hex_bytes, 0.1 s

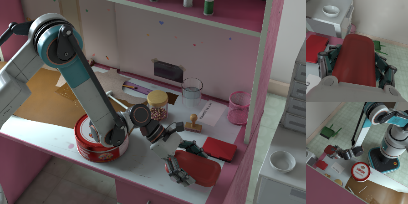R 114 1221 1006, 71 62 -34, -43 0 -90, 97. Camera 1289, -1 68 74, 100 2 0

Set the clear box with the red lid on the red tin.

82E7F17058008008004F4
